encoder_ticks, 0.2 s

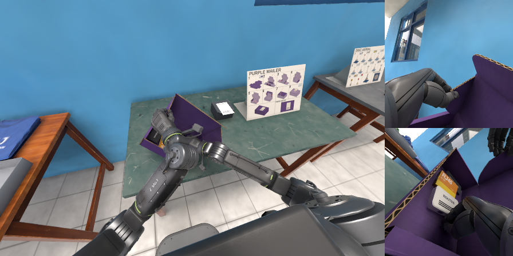R joints 11 40 -39 114 20 -27 10, 496 -86 830, 48 25 -84, 60 60 53, 0, tips 11 37 101, 19 41 105, 3 40 105, -10 43 103, -23 44 92. L joints 23 -4 -54 117 -62 -81 93, 508 -32 1059, 88 -24 -40, -45 -68 -58, 0, tips 22 -36 103, 16 -46 106, 4 -44 105, -10 -38 101, -22 -38 91. Torso joints 705. Base. Camera 129 -23 1374, 65 -18 -74, -27 -96 0
2177,2498,1602,3351,2275,1738,2166,0,11,37,101,19,41,105,3,40,105,-10,43,103,-23,44,92,2311,2006,1436,3381,1341,1124,3107,0,22,-36,103,16,-46,106,4,-44,105,-10,-38,101,-22,-38,91,705,0,0,2048

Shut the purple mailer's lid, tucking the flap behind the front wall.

2205,2503,1584,3372,2278,1630,2162,0,9,36,101,19,40,105,4,41,105,-10,43,103,-23,43,92,2310,2005,1436,3383,1341,1124,3109,0,23,-64,85,16,-32,101,4,-32,98,-10,-40,102,-22,-38,91,705,0,0,2048
